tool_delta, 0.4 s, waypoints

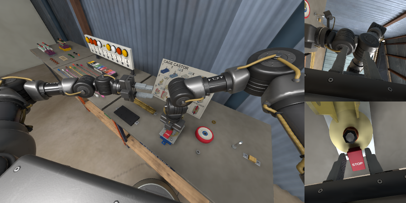R 98 520 278, 0 100 0, 79 0 -62, 41. L -8 278 323, 97 0 -23, 0 -100 0, 34. Base. Camera 595, 0 72 70, 100 0 0

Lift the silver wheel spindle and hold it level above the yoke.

R532559470500500496488 L500427522 B500500500
